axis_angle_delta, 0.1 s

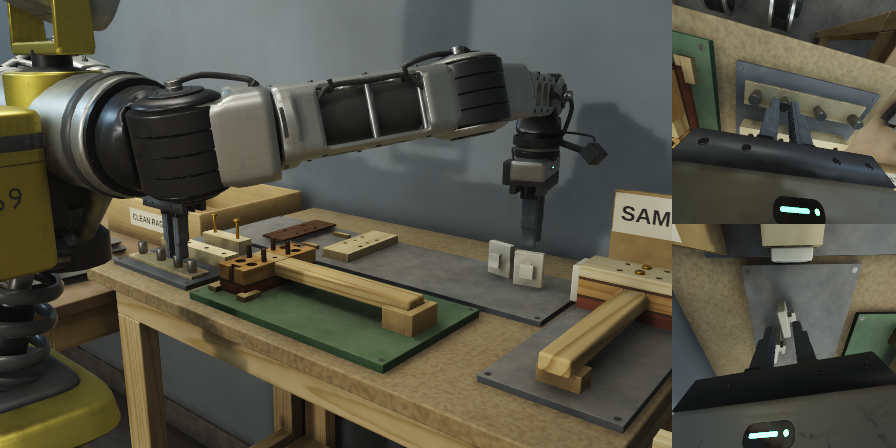R 599 -311 949, 0 0 -100, -98 -21 0, 25. L 292 165 904, 0 0 -100, 0 100 0, 14. Base. Camera -303 -725 1220, 72 65 -26, 67 -75 -1

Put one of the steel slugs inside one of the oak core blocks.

left position: 0.0 0.0 0.2; rotation: -0.21 -0.87 -0.44 0.1; gripper: 0.0
base: 0.0 0.0 0.0
